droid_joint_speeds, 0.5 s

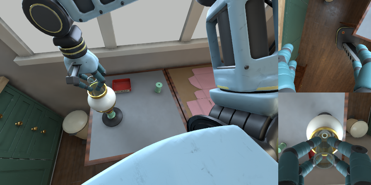R joints 135 13 -117 98 133 -74 1, 403 -3 324, 0 0 -100, 38 92 0, 9, tips 19 -13 130, 19 12 130, -19 12 130, -19 -12 130. L joints 29 134 -13 102 -47 102 -90, 299 458 461, 0 0 -100, 0 -100 0, 112, tips 19 66 131, 19 -66 131, -19 -66 131, -19 66 131. Torso joints 757. Base. Head -28 56. Camera 116 -32 625, 49 -27 -83, -47 -88 0

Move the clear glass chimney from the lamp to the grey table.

[0.03, 0.00, 0.01, -0.03, 0.04, -0.05, 0.05, 1.00, 0.000, 0.000, 0.000, 0.000, 0.000, 0.000, 0.000, -0.002, 0.000, 0.000, 0.000, 0.000, 0.00, 0.00, 0.00, 0.00, 0.00, 0.00, 0.00, 0.00, 0.000, 0.000, 0.000, 0.000, 0.000, 0.000, 0.000, 0.000, 0.000, 0.000, 0.000, 0.000, 0.000, 0.000, 0.000, 0.000, 0.00, 0.00]
